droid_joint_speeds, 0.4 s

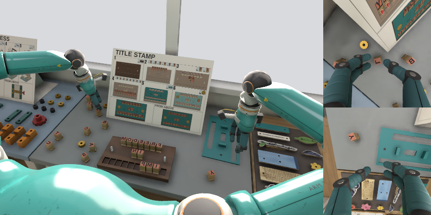R joints 108 93 -68 113 -77 92 -142, 466 -321 904, 0 0 -100, 99 15 0, 28, tips 0 -23 145, 12 22 147, -12 22 147. L joints 122 79 -92 99 -80 68 -96, 585 252 864, 19 -11 -97, -77 -63 -8, 28, tips 0 23 145, 12 -22 147, -12 -22 146. Torso joints 355. Base. Camera -77 -196 1451, 76 19 -63, 25 -97 1

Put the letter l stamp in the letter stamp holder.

[0.00, 0.00, 0.00, 0.00, 0.00, 0.00, 0.00, 0.78, 0.000, 0.000, 0.000, 0.000, 0.000, 0.000, 0.000, 0.000, 0.000, -0.09, -0.03, -0.02, 0.01, -0.07, -0.10, 0.03, 0.78, 0.000, 0.000, 0.000, 0.000, 0.000, 0.000, 0.000, 0.000, 0.000, 0.000, 0.000, 0.000, 0.000]
